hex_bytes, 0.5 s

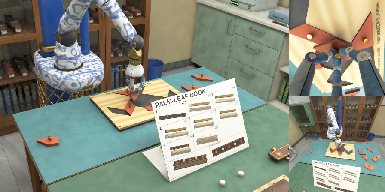R -17 770 1400, 0 100 0, 32 0 95, 8, tips 0 -10 146, 12 7 146, -10 7 146. Base. Camera 849, 2 50 87, 100 -4 0

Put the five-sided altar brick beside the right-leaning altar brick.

7E98318C980480B7B8F41800800800800800800800800800800800800
